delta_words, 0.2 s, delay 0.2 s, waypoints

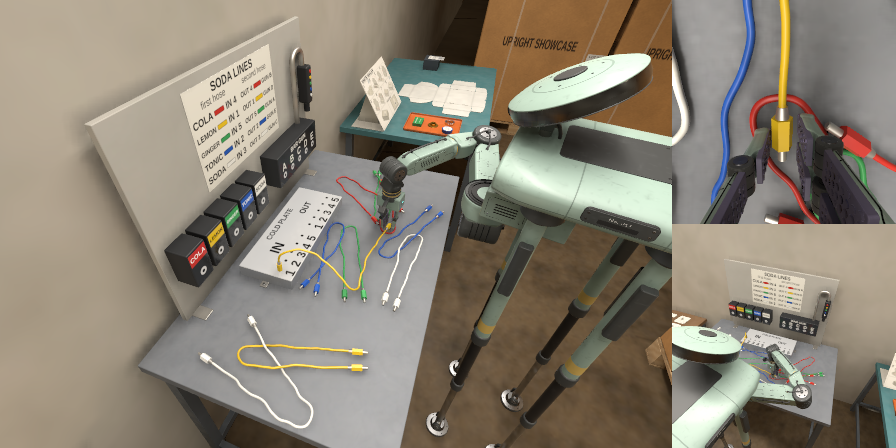R 188 890 1009, 4 100 8, -86 -1 51, 22. Base. Camera 915, -1 66 75, 100 1 0

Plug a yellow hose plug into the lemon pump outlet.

R left 7 down 5 near 12 tipaway 0 open 1 B499500500
